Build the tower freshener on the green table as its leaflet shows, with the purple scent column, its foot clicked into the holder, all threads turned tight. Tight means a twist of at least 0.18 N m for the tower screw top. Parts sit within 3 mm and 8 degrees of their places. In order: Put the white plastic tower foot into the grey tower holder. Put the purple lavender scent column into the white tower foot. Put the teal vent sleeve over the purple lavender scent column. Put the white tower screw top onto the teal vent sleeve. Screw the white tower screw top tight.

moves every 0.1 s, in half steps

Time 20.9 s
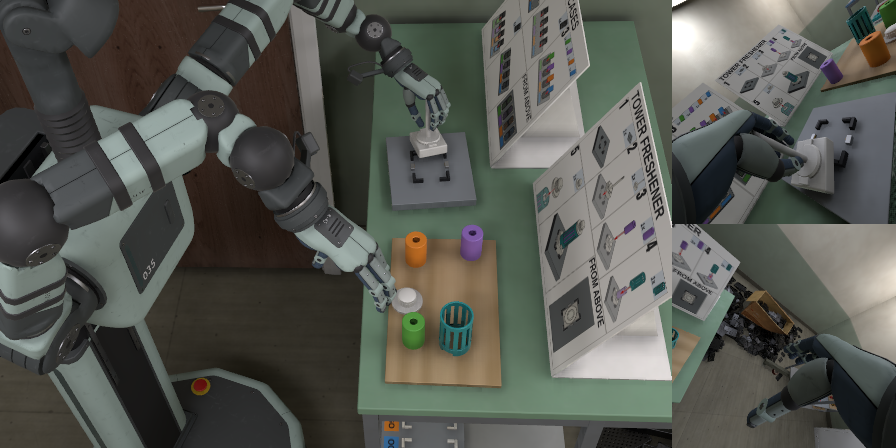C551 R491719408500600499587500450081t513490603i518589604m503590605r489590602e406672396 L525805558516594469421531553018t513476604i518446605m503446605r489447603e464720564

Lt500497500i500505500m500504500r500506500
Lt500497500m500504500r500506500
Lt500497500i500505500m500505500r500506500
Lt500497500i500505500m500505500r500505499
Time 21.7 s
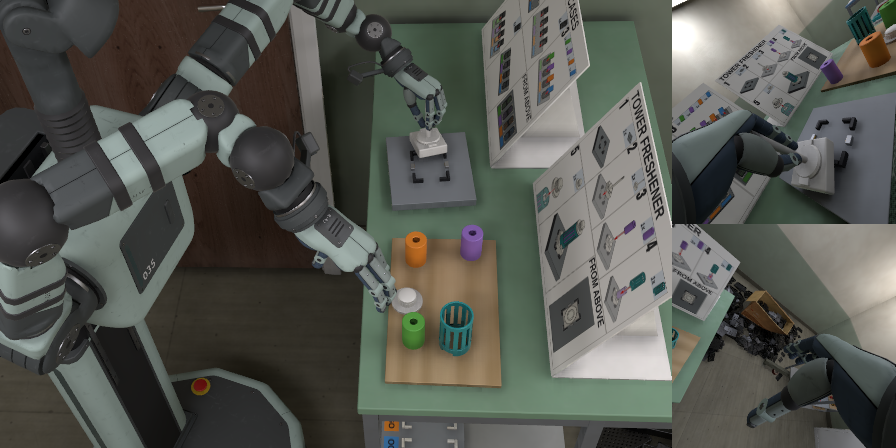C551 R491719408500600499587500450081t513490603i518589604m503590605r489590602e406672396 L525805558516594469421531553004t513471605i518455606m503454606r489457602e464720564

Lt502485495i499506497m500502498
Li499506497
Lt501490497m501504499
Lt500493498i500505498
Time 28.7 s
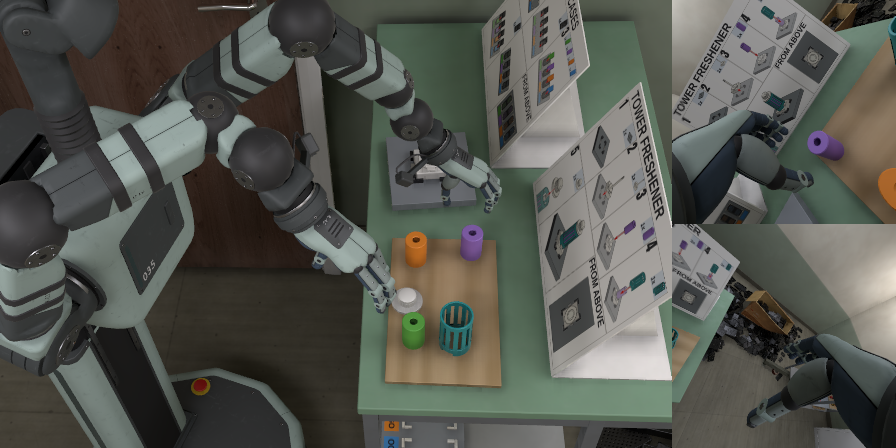C551 R491719407500600499587500450081t513490603i518589604m503590605r489590602e406672396 L538796497502600500402502522058t513496605i518426605m503426605r489425602e475692494

L509530467502482502500
L503524486500490500500
L498512498500496500500
hold
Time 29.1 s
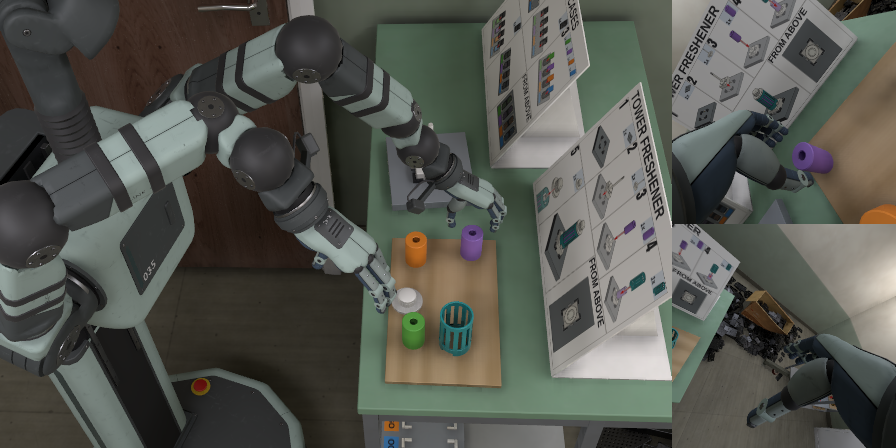C551 R491719407500600499587500450081t513490603i518589604m503590605r489590602e406672396 L539802492501600500401501513058t513496605i518426605m503426605r489425602e477696488

hold
hold
hold
L498500500
L498504500t500497500i500504500m500503500r500504500
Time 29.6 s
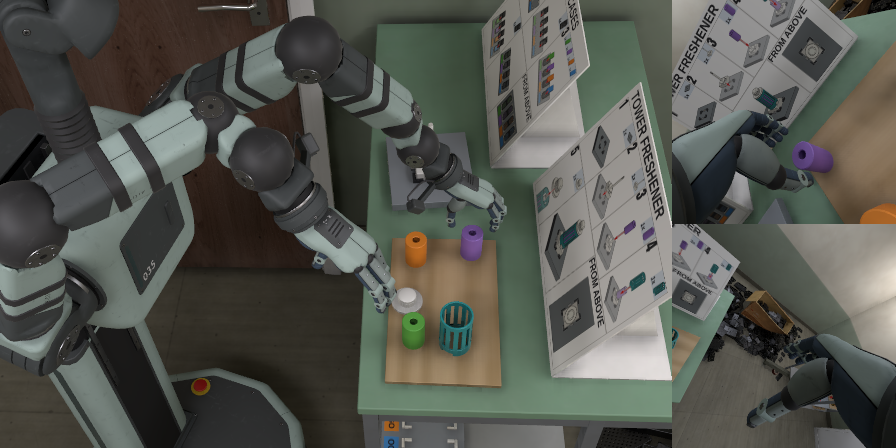C551 R491719407500600499587500450081t513490603i518589604m503590605r489590602e406672396 L539802492500600501401500513058t513496605i518426605m503426605r489425602e477696488

L498510498500498500500t500498500i500502500m500501500
L498518498t500493500i500505500m500502500r500503500
L498530498498500500500t500498500i500502500m500502500
L498534500t500498500i500502500
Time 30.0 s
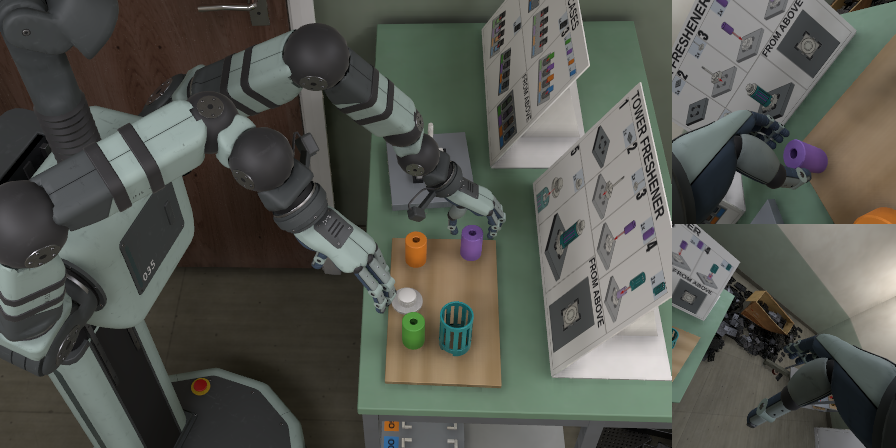C551 R491719407500600499587500450081t513490603i518589604m503590605r489590602e406672396 L540807492500600500401500512050t513492605i518430605m503428605r489429602e479699487

L498526500i500500501
L498512500500500500500
hold
L496498499
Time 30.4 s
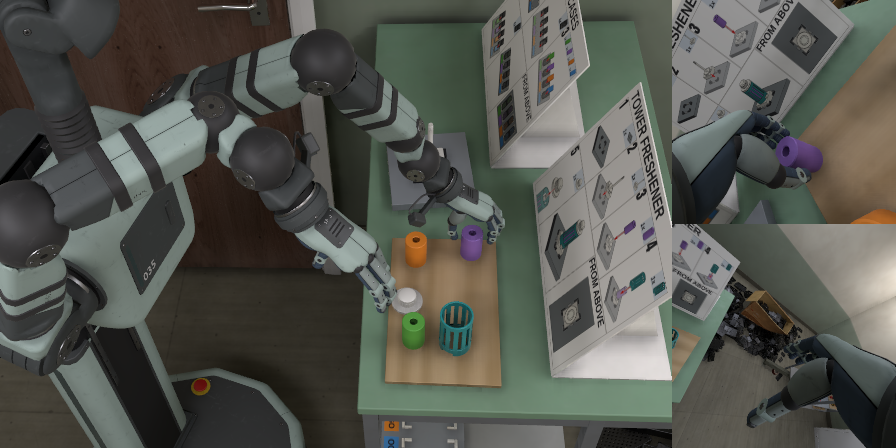C551 R491719408500600499587500450081t513490603i518589604m503590605r489590602e406672396 L540810492500600500401500512050t513492605i518430606m503429605r489429602e481701488

hold
Li500500499
hold
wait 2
L498500500
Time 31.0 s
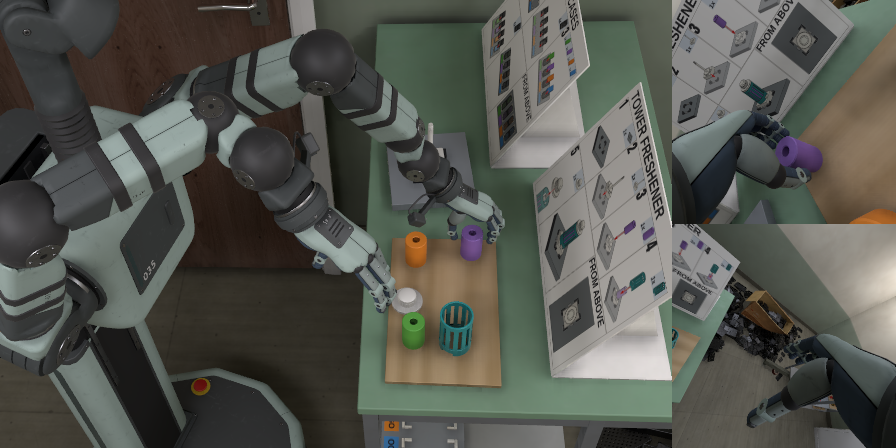C551 R491719407500600499587500450081t513490603i518589604m503590605r489590602e406672396 L540810492500600500401500512050t513492605i518430605m503429605r489429602e481701488

hold
hold
hold
Lt500497500i500504500m500504500r500504500
Lt500496500i500506500m500505500r500505500
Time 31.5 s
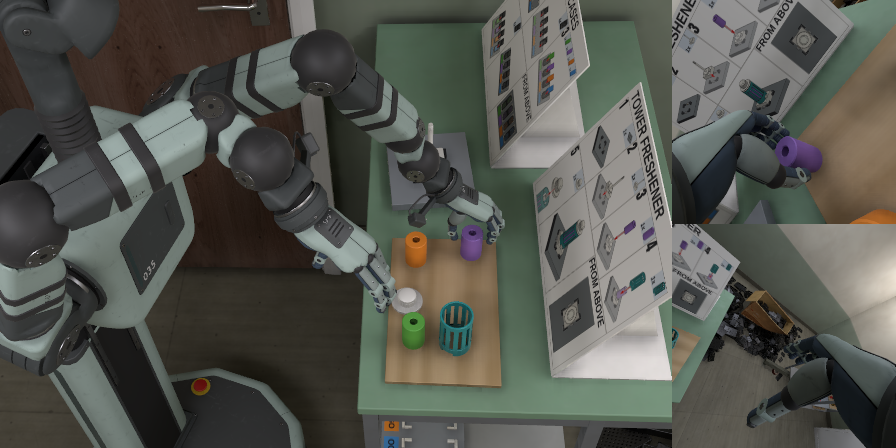C551 R491719407500600499587500450081t513490603i518589604m503590605r489590602e406672396 L540811492500600500401500512047t513491605i518431605m503431605r489430602e481702488

L498500502t500496500m500505500r500505500
Lt500496500i500505500m500505500r500505500
L498498500t500496500i500505500m500505500r500505500
Lt500496500m500505500r500505500
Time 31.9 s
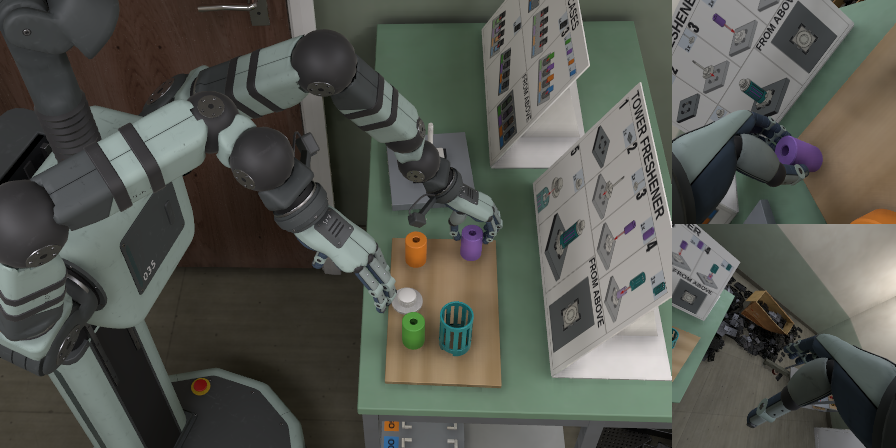C551 R491719408500600499587500450081t513490603i518589604m503590605r489590602e406672396 L540811492500600500401500512038t513487605i518437605m503436605r489436602e482702488

Lt500496500i500504500m500505500r500505500
Lt500499500i500504500m500505500r500505500
Lt500501500i500499500m500506500r500505500
Lt500494499i500502500m500501499r500504500
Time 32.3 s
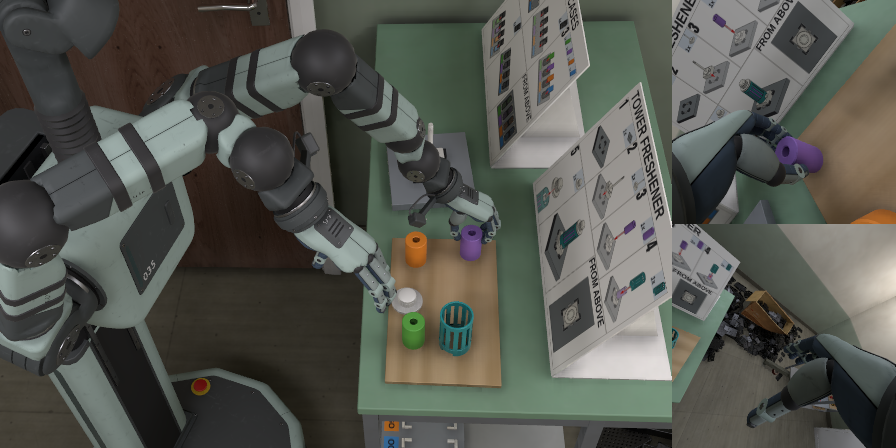C551 R491719407500600499587500450081t513490603i518589604m503590605r489590602e406672396 L540811492500600500401500512034t513487605i518440605m503441606r489442602e481702488

Lt501484497i500505499m500502499
L498496500t501481496i500508498m500502498
L498484500t501487498i500506499
L498470502500496500500t501487497i499509498m500505498
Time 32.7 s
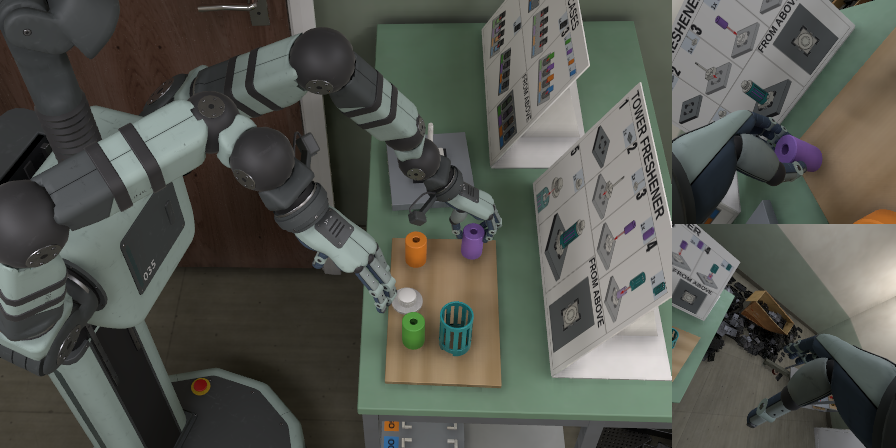C551 R491719408500600499587500450081t513490603i518589604m503590605r489590602e406672396 L540809492500600500401500512031t513482604i518439605m503439605r489444602e481701488

L491450513500488500500
L488432528500480500500t501484496i499511497m500507498r500502500
L481430555500476500500t501482495i500512497m501508498
L474436580500474500500t501480495i500513497
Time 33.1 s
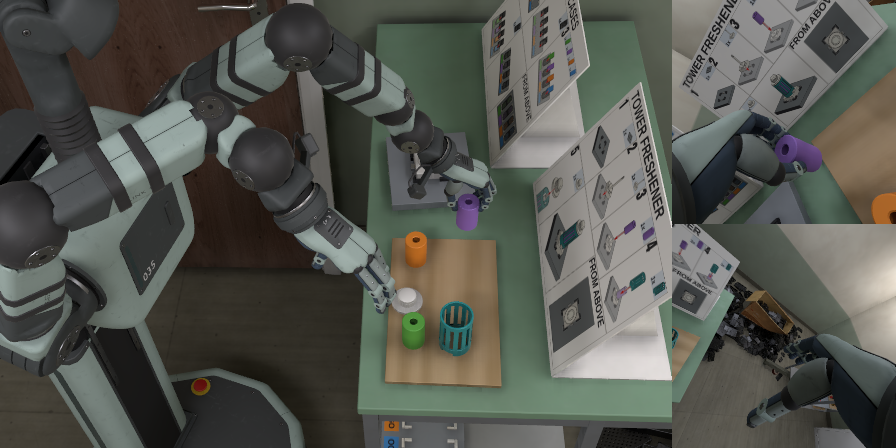C551 R491719407500600499587500450081t513490603i518589604m503590605r489590602e406672396 L537795501500600500400500497030t513482604i518440605m503440605r489446602e474691489

L472442590500474500500t501479494i500513497
L472442592500474500500e466464526
L472442592502472500500m500508498e467468524
L472440590502472500500e466468528
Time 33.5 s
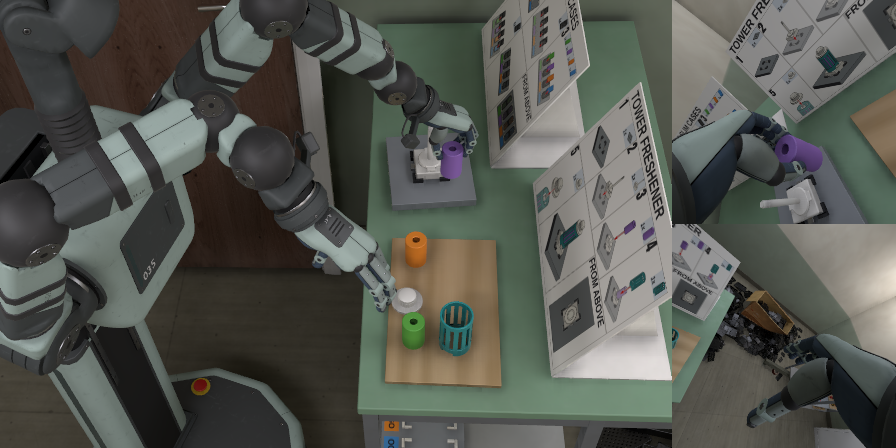C551 R491719408500600499587500450081t513490603i518589604m503590605r489590602e406672396 L531783521500600500403500476030t513482604i518440605m503440605r490446602e466683496

L470440590500472500500e466472530
L470444588500474500500e466476528
L474458579502474500500
L479476565502476500500
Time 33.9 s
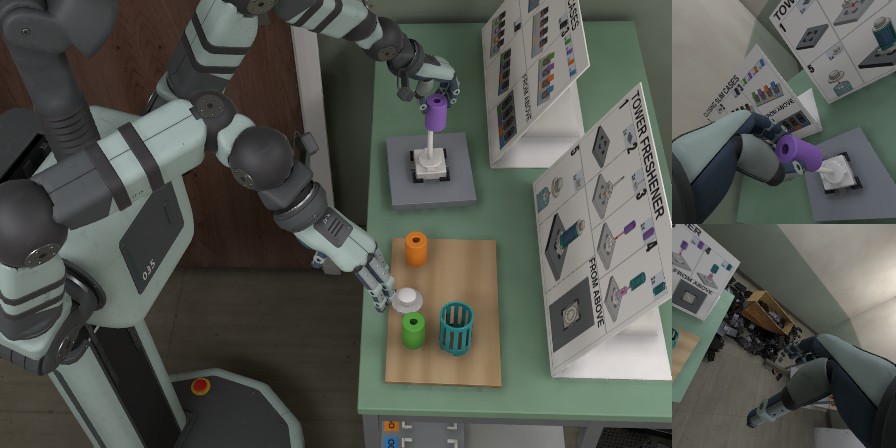C551 R491719408500600499587500450081t513490603i518589604m503590605r489590602e406672396 L526773540500600500409500458030t513482604i518440605m503440606r490446602e459677502

L488500538500482500500
L495516513500488500500
L498514502
hold
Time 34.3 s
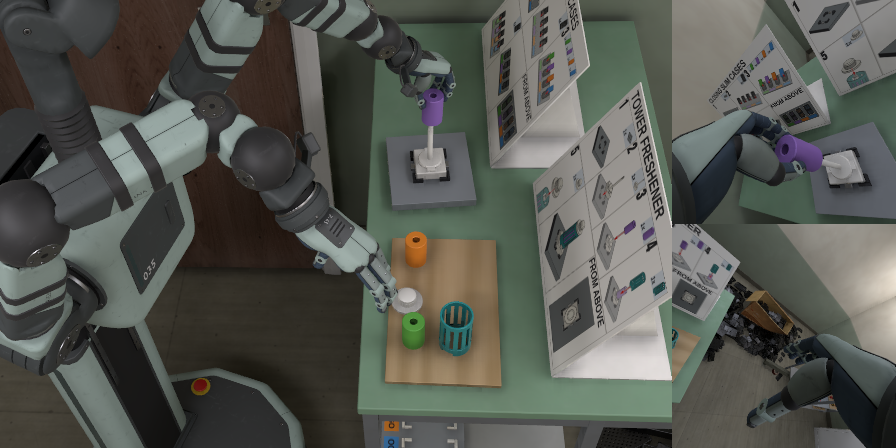C551 R491719408499600499587500450081t513490603i518589604m503590605r489590602e406672396 L525776543500600500413500451030t513482604i518440605m503440606r490446602e460678504

hold
hold
hold
hold
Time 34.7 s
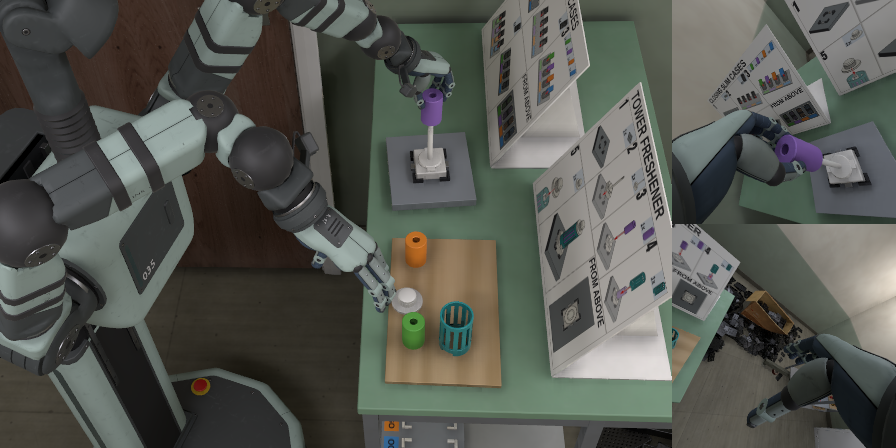C551 R491719408500600499587500450081t513490603i518589604m503590605r489590602e406672396 L525775543500600500413500451030t513482604i518440605m503440606r490446602e460678504

L496508499501500496500
L494518499501500494500
L492524498
L496526499
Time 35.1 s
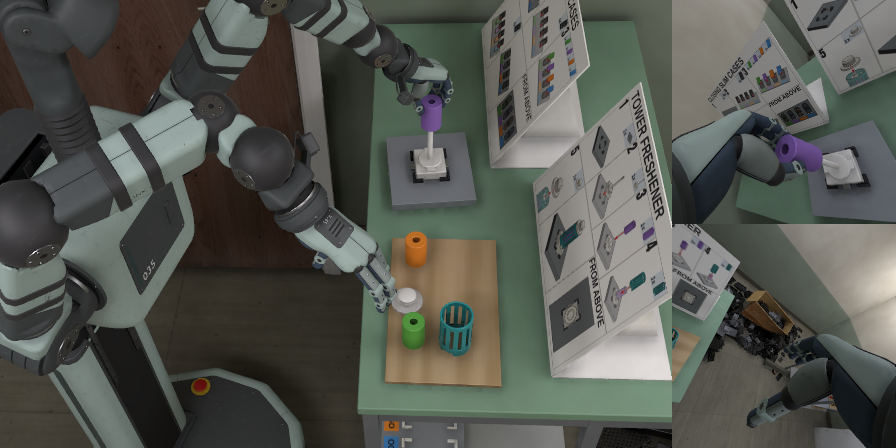C551 R491719408500600499587500450081t513490603i518589604m503590605r489590602e406672396 L525780543502600501413502451030t513482604i518440605m503440606r490446602e462679504

L496536499
L498548500
L498562498
L498568498
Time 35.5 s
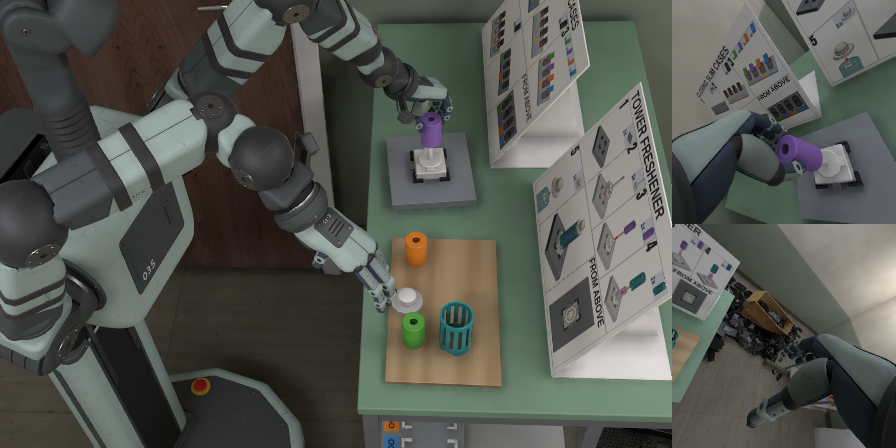C551 R491719408500600499587500450081t513490603i518589604m503590605r489590602e406672396 L525792543502600500413502451030t513482604i518440605m503440606r490446602e470685506

L496558499
L496542499
L496528499
L496520497
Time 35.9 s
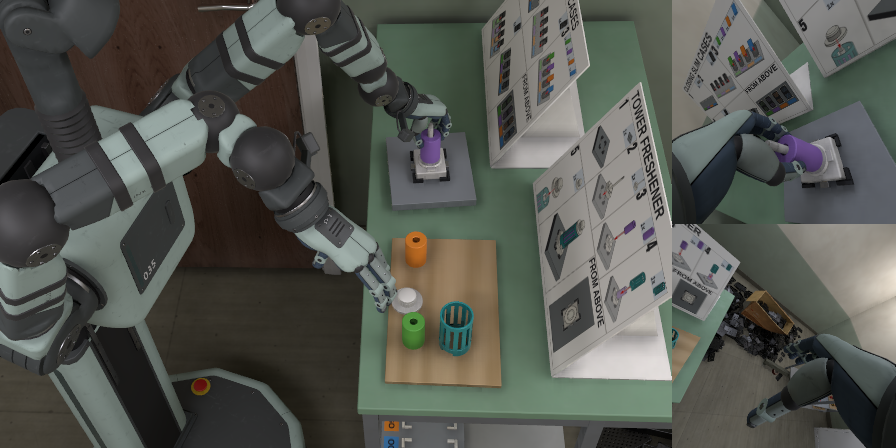C551 R491719408500600499587500450081t513490603i518589604m503590605r489590602e406672396 L525801543502600500413502451030t513482604i518440605m503440606r490446602e477691508

L496510497
L498502500
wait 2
Lt502485497i499511498m501506498
L498504500t500495499i500504499m500502499
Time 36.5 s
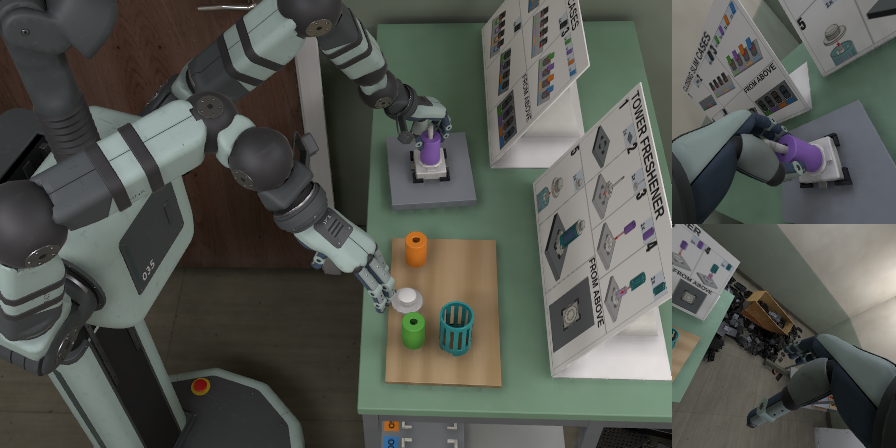C551 R491719407500600499587500450081t513490603i518589604m503590605r489590602e406672396 L525802543503600501413502451030t513482604i518440605m504440605r490446602e478693508

Lt500501500i500499500m500499500
Lr500499500
Li500499500m500499500r500498500
L496498499t501500500i500499500m500499500
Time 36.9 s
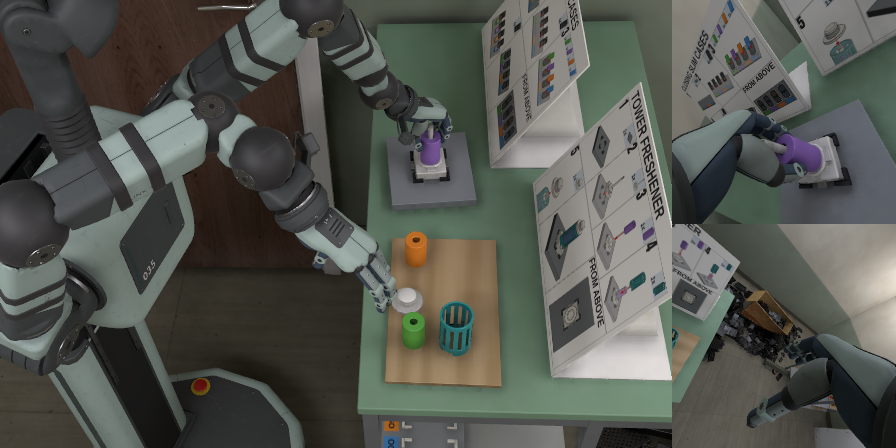C551 R491719408499600499587500450081t513490603i518589604m503590605r489590602e406672396 L525802543502600500413502451033t512484604i518438605m503439605r489445602e478693508

L496486499t500502500i500497500m500497500r500496500
L496470499t500506500i500492500m500493500r500491500
L496444497500502500500t500510500i499490500m500490500r500487500
L495424493500506500500t500511500i499489500m500489500r500486500
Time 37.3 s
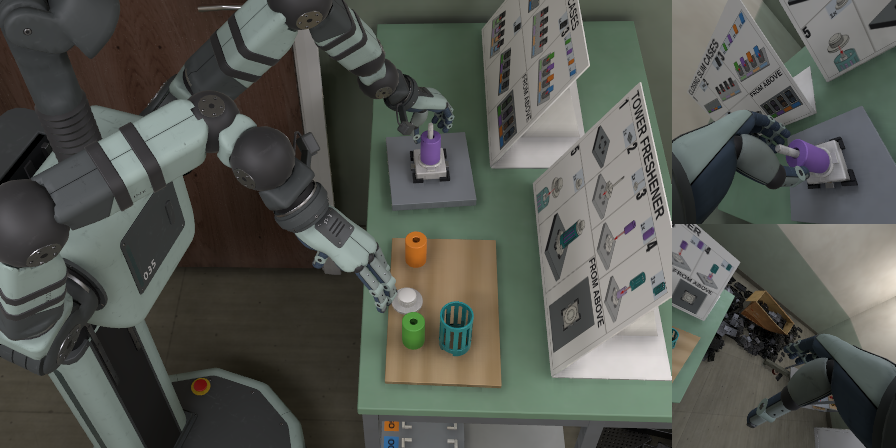C551 R491719408500600499587500450081t513490603i518589604m503590605r489590602e406672396 L525794543502600500412502452048t513491604i518430605m503431605r489435602e474688508

L498426467500508500500t500511500i499489500m500489500r500484500
L500442437500510500500t500511500i500489500m500489500r500485500
L501470413502510500500m500491500r500489500
L502496398500508500500t500505500
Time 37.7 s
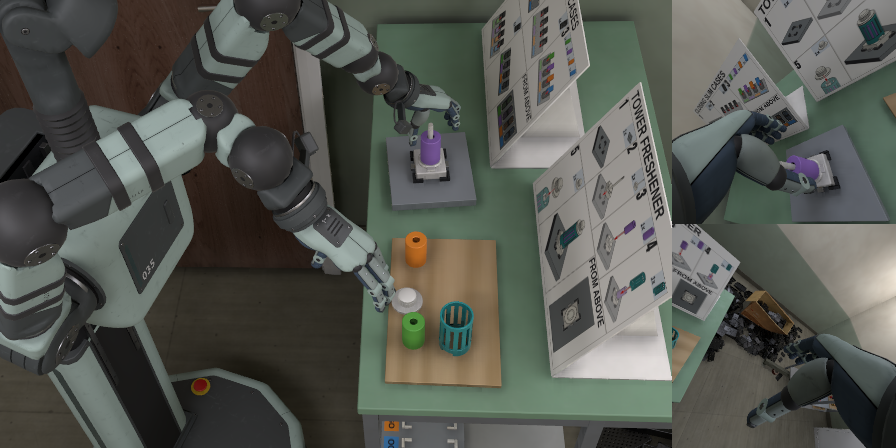C551 R491719408500600499587500450081t513490603i518589604m503590605r489590602e406672396 L525784529502600501409502459072t512503604i518418605m503419606r489418602e464681498

L502508394500508502500
L502508394500510502500
L500508394500510500500
L500508394500508500500e486510448
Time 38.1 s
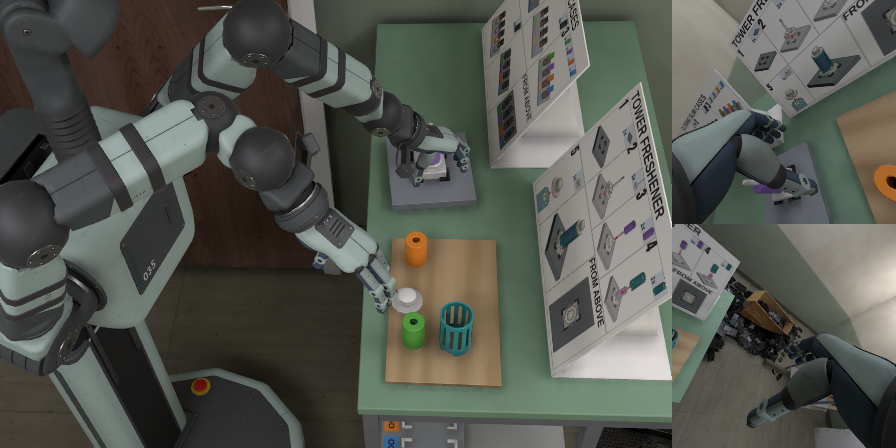C551 R491719407499600499587500450081t513490603i518589604m503590605r489590602e406672396 L526786508502600501407502464074t512504604i518417605m503417606r489417602e461683483

L502508394500508500500e489506471
L502506394498508500500e496502489
L502508396500508502500e504504499
L504508397500508500500e509510494
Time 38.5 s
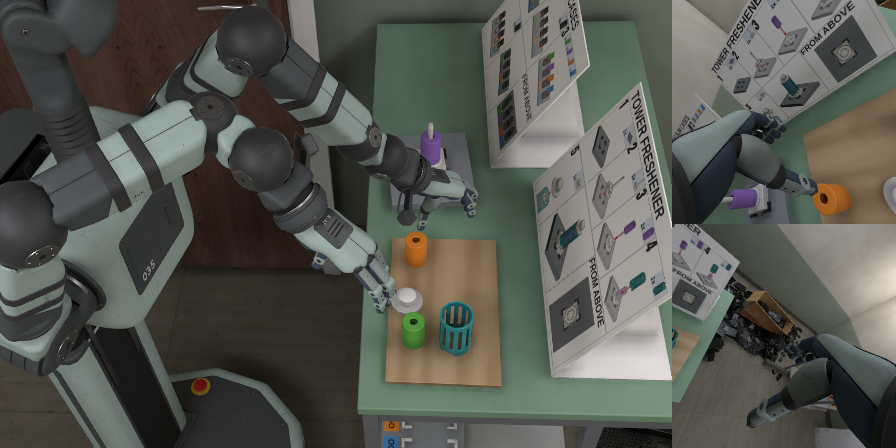C551 R491719407500600499587500450081t513490603i518589604m503590605r489590602e406672396 L527788485501600501405501470074t512504604i518417605m503417606r489417602e459684479

L502508396500510500500e513516488
L502506394500510500500e517520485
L502508394500508500500e517524477
L502508396500508500500e518530471
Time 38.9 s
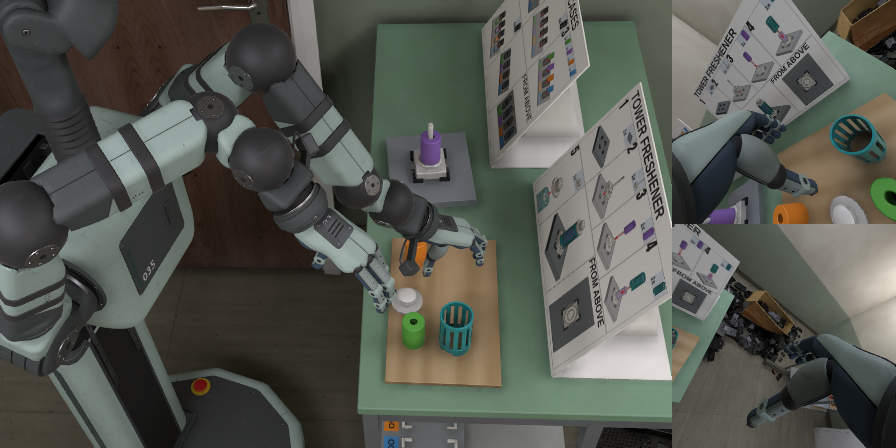C551 R491719407500600499587500450081t513490603i518589604m503590605r489590602e406672396 L528790459501600501403501477074t512504604i518417605m503417606r489417602e462688475

L500514406500510500500e520534473
L501522425498508500500e523536478
L500526457498506502500e523530486
L499524484e521522496
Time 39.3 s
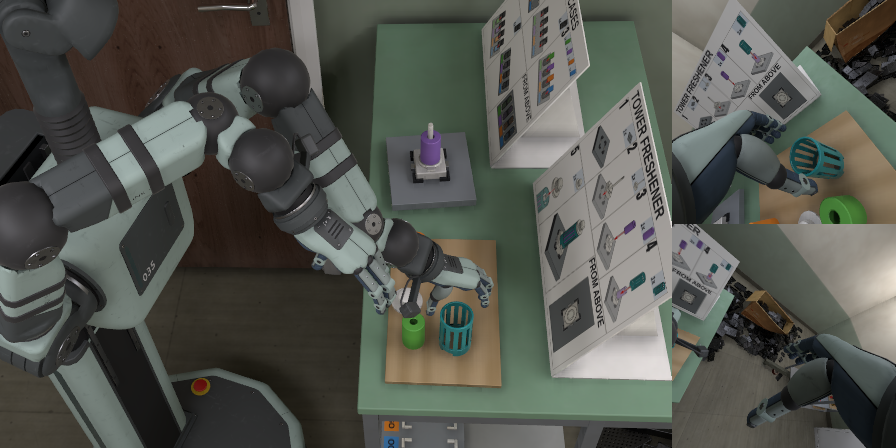C551 R491719407500600500587500450081t513490603i518589604m503590605r489590602e406672396 L528795445500600500402500482074t512504604i518417605m503417606r489417602e466694471

L498514500e514514501
Le506506501
L498498502
hold
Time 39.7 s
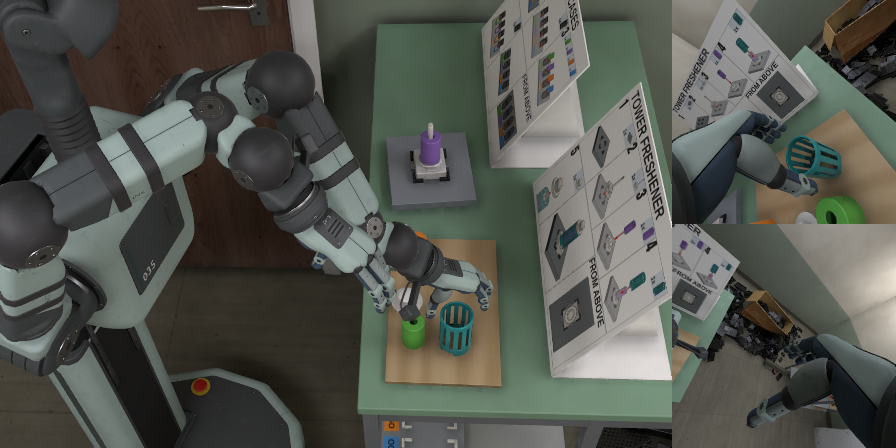C551 R491719407500600499587500450081t513490603i518589604m503590605r489590602e406672396 L528797445500600500402500482074t512504604i518417605m503417606r489417602e468696471

L498500500t500498500i500502500m500501500r500501500
L498510500500502498500m500499500r500504500
L500520500t500494501i500503501m500501500
L500526500t500499500i500501500r500500499
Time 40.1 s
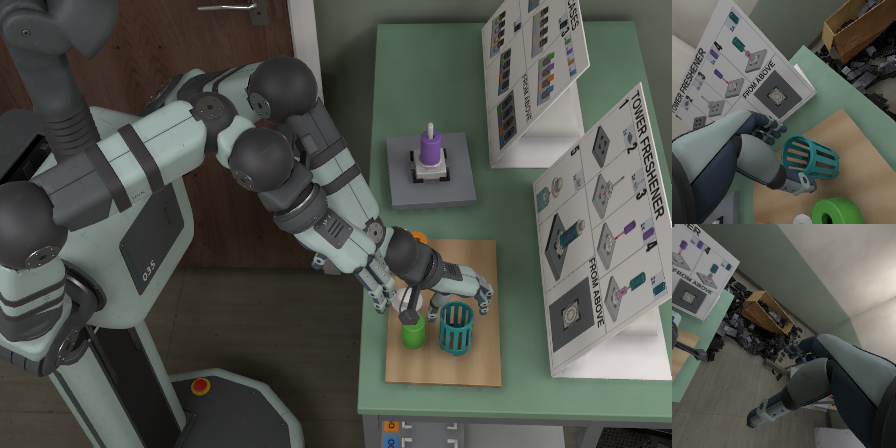C551 R491719407500600499587500450081t513490603i518589604m503590605r489590602e406672396 L528799445501600500401501483071t513502605i518419606m503417606r489420602e469697470

L498524500t500498500i500502500m500504500r500501500
L498514502t500494500i500503500m500501500
Lt500501500i500499500r500501500
L498498502t500499500i500499500m500500499
Lt500503500i500500499m500502500
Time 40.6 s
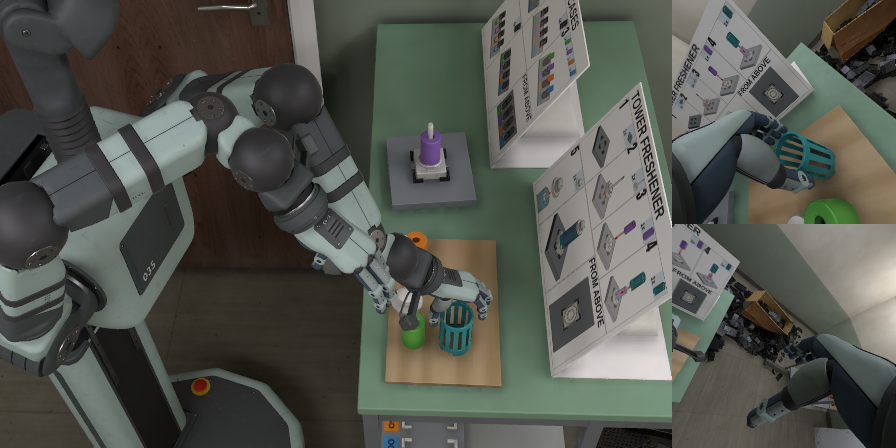C551 R491719407500600499587500450081t513490603i518589604m503590605r489590602e406672396 L528802445501600500401501483067t512499605i518420606m503419605r489421602e470700469

Lt500500499i500500499m500501500r500502500
Lt500497500i500503500m500504501r500505500
L498500502i500506500m500505500r500505500
Lt500495500r500505500
L498500502t500496500i500505500m500505500r500505500
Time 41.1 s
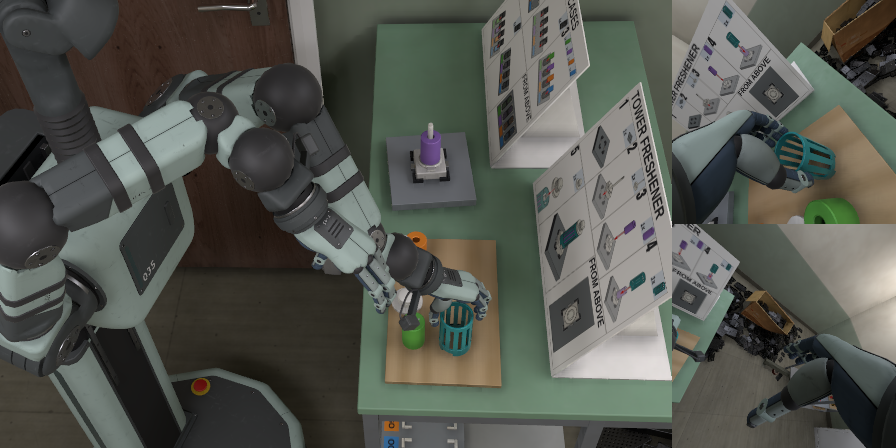C551 R491719407500600499587500450081t513490603i518589604m503590605r489590602e406672396 L528803445501600500401501483058t513496605i518426605m503425605r489426602e470700469

Li500505500m500505500r500505500
Lt500496500i500506500m500505500r500505500
Lt500496500m500505500r500505500
Lt500500499i500501500m500505500r500505500
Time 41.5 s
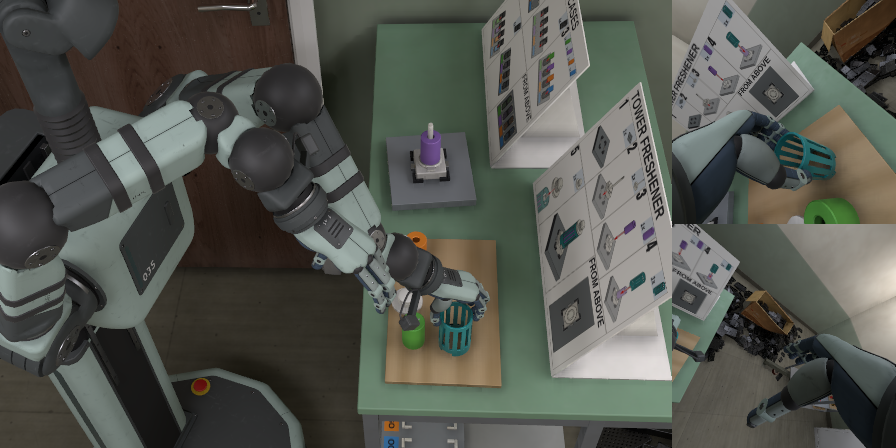C551 R491719407500600499587500450081t513490603i518589604m503590605r489590602e406672396 L529803445501600500401501483050t513493605i518431605m503430605r490432602e470700469

Lt500501500m500505500r500505500
Lt500490500i500506500m500502500r500503500
Lt501477498i500512499m500504499
Lt502468494i500516498m500506498
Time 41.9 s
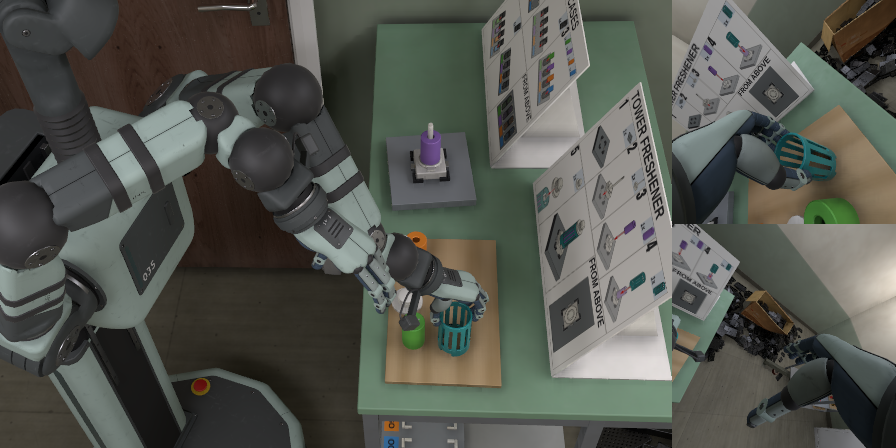C551 R491719407500600499587500450081t513490603i518589604m503590605r489590602e406672396 L528803445501600500401501483049t513493605i518432605m503432606r490436602e470700469

Lm500508498
L498496500t502470493i499519496m501511497r500502500
L498486500t502472493r500504499
L499470504500498500500
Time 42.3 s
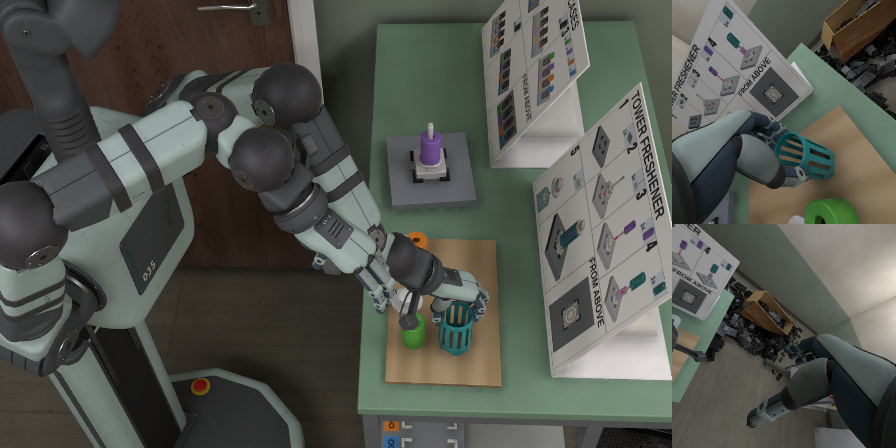C551 R491719407500600499587500450081t513490603i518589604m503590605r489590602e406672396 L529802445501600500401501483046t513490605i518432605m503431605r489436602e469699469

L502450519500492500500t502471493m500511498r500504499
L509438538500488500500
L517446569500486500500
L525460592500484500500
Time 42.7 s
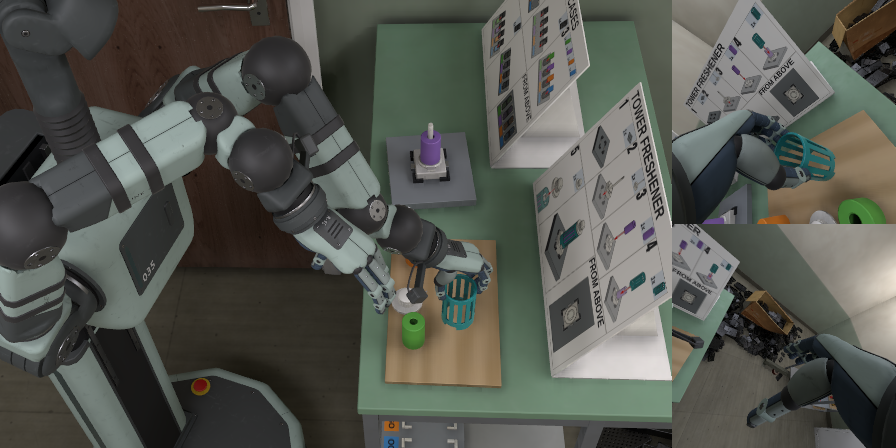C551 R491719407500600500587500450081t513490603i518589604m503590605r489590602e406672396 L530792451501600500403501477046t513491604i518433605m503432605r489438602e467692476

L529466603500484500500
L529466603500484500500
L523466602500484500500
L516466603500484500500
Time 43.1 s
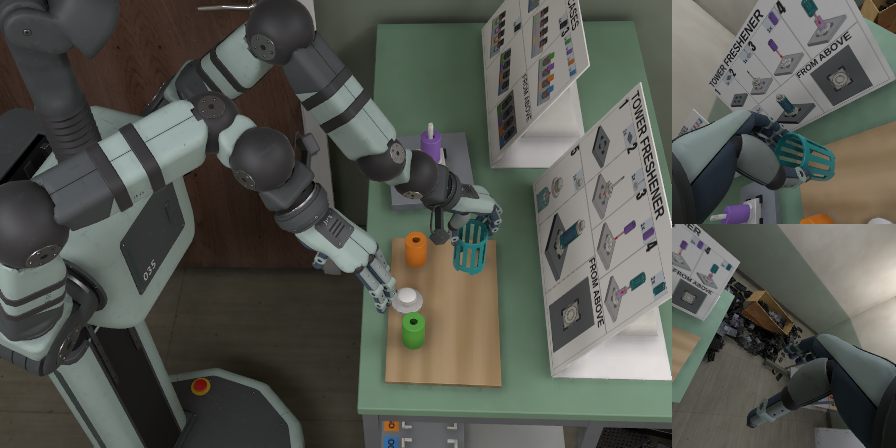C551 R491719407500600499587500450081t513490603i518589604m503590605r489590602e406672396 L537783476500600500407500464046t513491604i518433605m503432605r489438602e468686489

L508464604502484500500
L504464605502482500500
L496464605500482498500
L488464604500484498500
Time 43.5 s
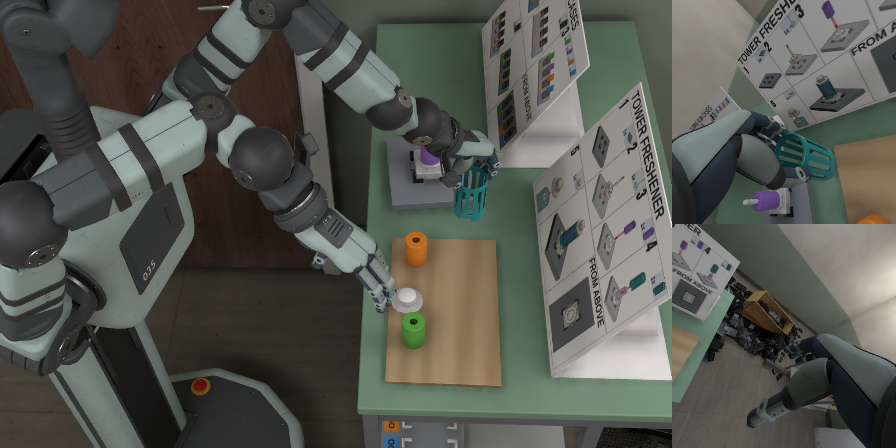C551 R491719407500600499587500450081t513490603i518589604m503590605r489590602e406672396 L539776499501600500412501452046t513491604i518433605m503432605r489438602e465681502

L478464602500484500500
L472466600500484500500
L466466599502484500500
L462466599502484500500
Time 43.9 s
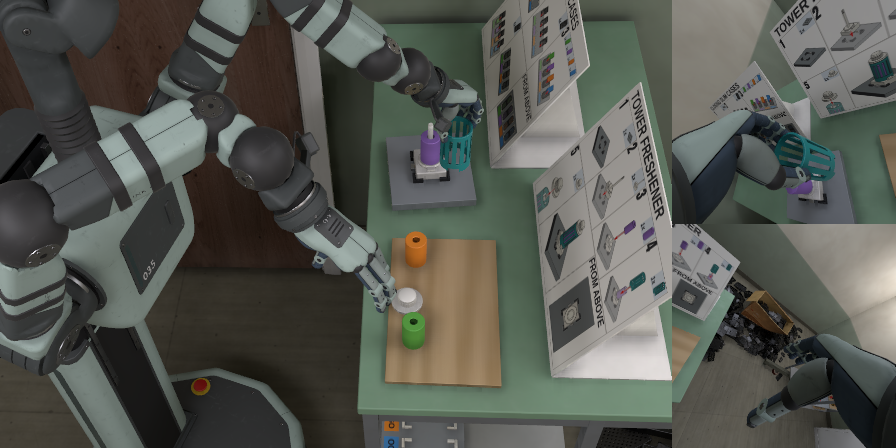C551 R491719408500600499587500450081t513490603i518589604m503590605r489590602e406672396 L533769521501600501419501442046t513491604i518433605m503432605r489438602e458677514

L461470596500480500500
L461482592500478500500
L470520571502482500500
L481552545502486500500
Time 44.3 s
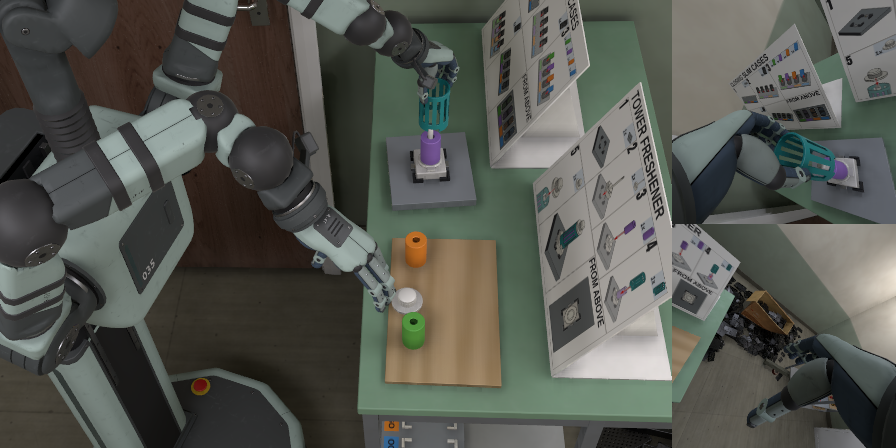C551 R491719408500600499587500450081t513490603i518589604m503590605r489590602e406672396 L527765539501600501427501432046t513491604i518433605m503432605r489438602e452676523

L492554521500490500500
L497538506500494500500
L496516497
L494502497500498498500
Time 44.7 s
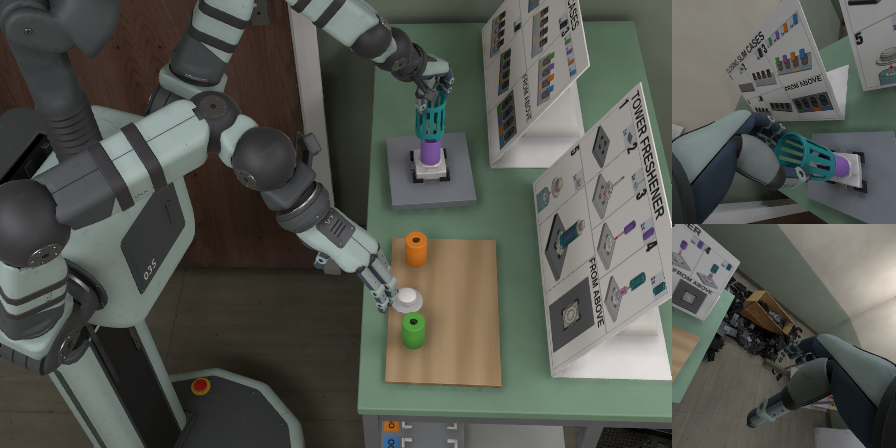C551 R491719408499600499587500450081t513490603i518589604m503590605r489590602e406672396 L526776543500600501431501427046t513491604i518433605m503432605r489438602e458679524

hold
hold
L500508498498500500500
L500522498496498499500
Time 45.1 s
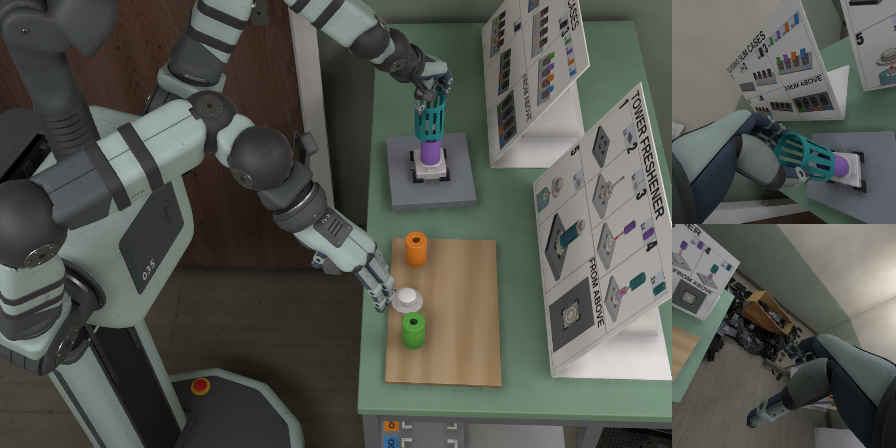C551 R491719408500600499587500450081t513490603i518589604m503590605r489590602e406672396 L525777543501600500432501427046t513491604i518433605m503432605r489438602e458679525

L500538500
L498550500
L496556497e538530512
L496552497
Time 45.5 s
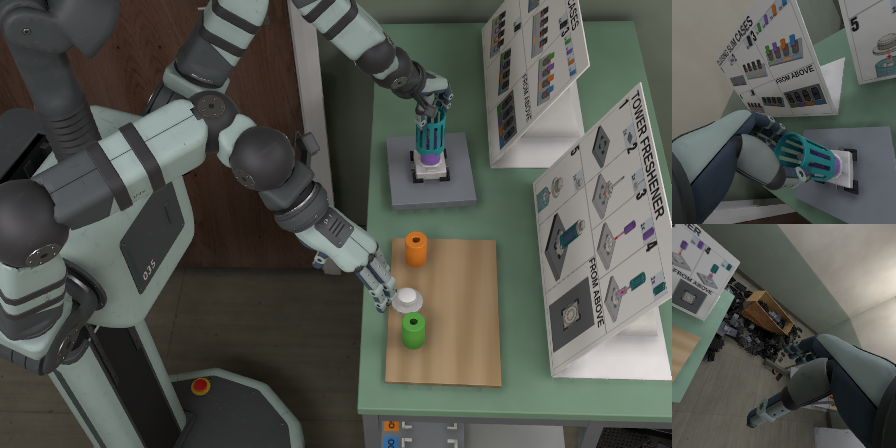C551 R491719408500600499587500450081t513490603i518589604m503590605r489590602e406672396 L525786543501600499433500426046t513491604i518433605m503432605r489438602e465684527

L496538499
L498524500
L498516500
L496512499
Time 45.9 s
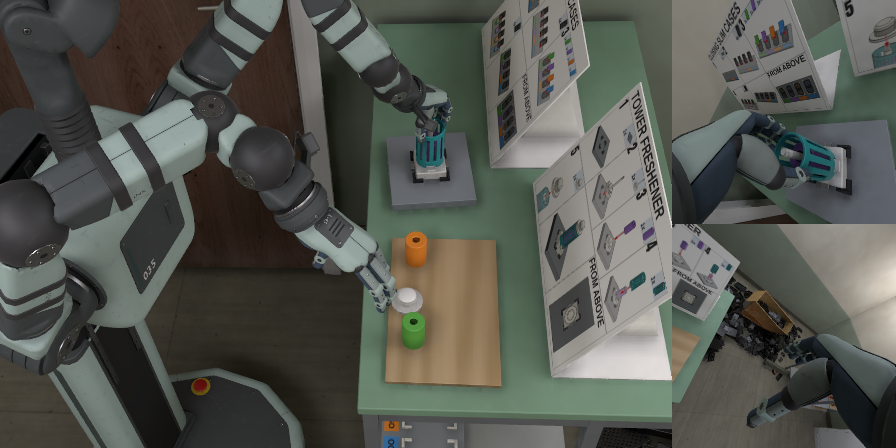C551 R491719408500600499587500450081t513490603i518589604m503590605r489590602e406672396 L526794543501600499433500426046t513491604i518433605m503432605r489438602e469688527

L496506499
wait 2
L498502498t500477496i499513498m501507499r501502500
Lt500492500i500504500m500502500r500501500
Lt500501500i500499500m500499500r500499500
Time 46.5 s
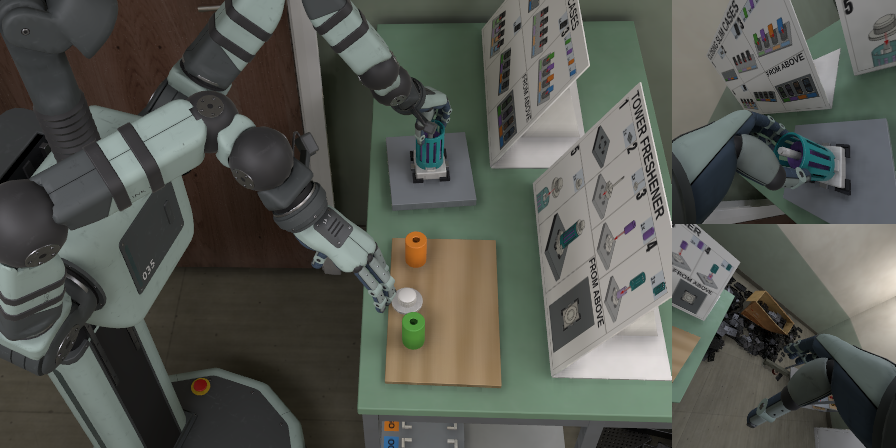C551 R491719408500600499587500450081t513490603i518589604m503590605r489590602e406672396 L525795543501600499433500426048t512492604i518432605m503431605r489438602e470689527

hold
Li500499500m500499500r500499500
Lt501500500i500499500m500499500r500499500
Lt500502500i500497500m500497500r500497500
L496496499t500506500i500494500m500494500r500491500
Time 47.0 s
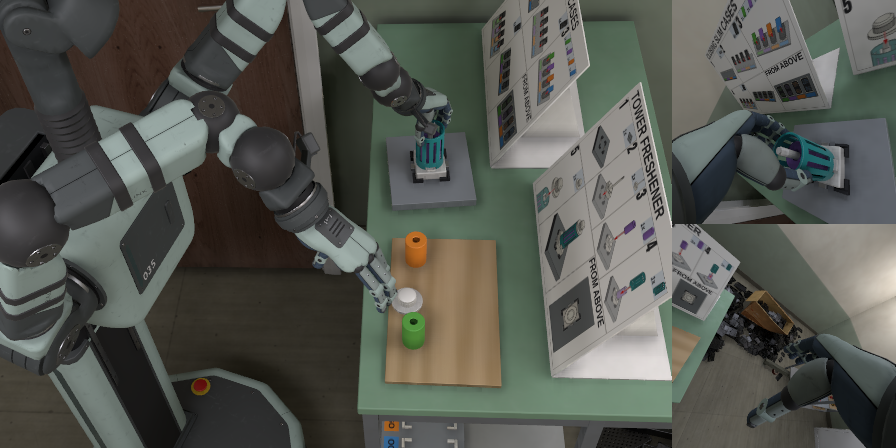C551 R491719408500600499587500450081t513490603i518589604m503590605r489590602e406672396 L525796543501600499433500426052t513494604i518430605m503429605r489436602e470689527

L496486499t500508500i500491500m500491500r500486500
L496470499500502498500t500508500i500491500m500490500r500486500
L496446491500508498500t500504500m500494500r500490500
L492436476500514500500
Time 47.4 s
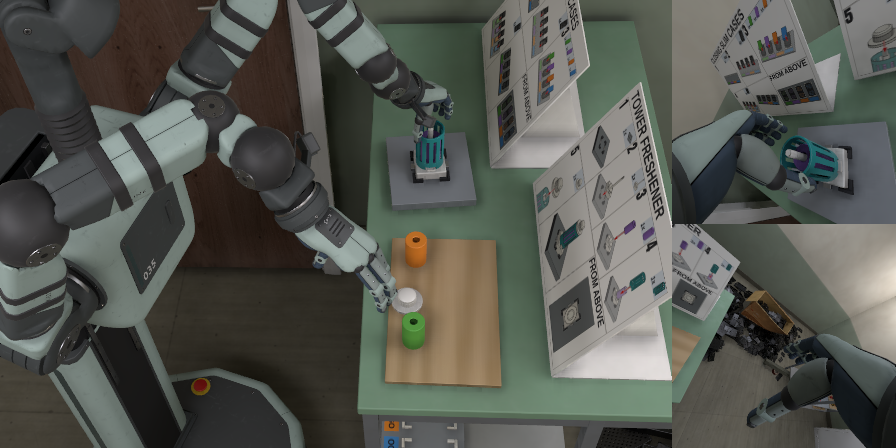C551 R491719408500600499587500450081t513490603i518589604m503590605r489590602e406672396 L525791543502600499432500427069t513502604i518421605m503420605r489422602e466685527

L486464446500522500500
L480502417500526500500
L479524402502524502500
L479532398502522502500
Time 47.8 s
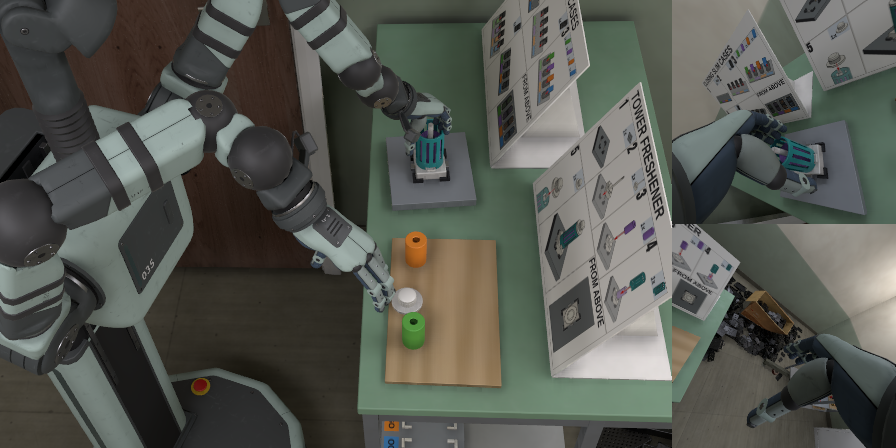C551 R491719408500600499587500450081t513490603i518589604m503590605r489590602e406672396 L522787527501600499419500441071t513502604i518420605m503419605r489419602e463681521

L478532396500522500500
L475530397500524500500
L473528399500524500500
L473528397500522500500
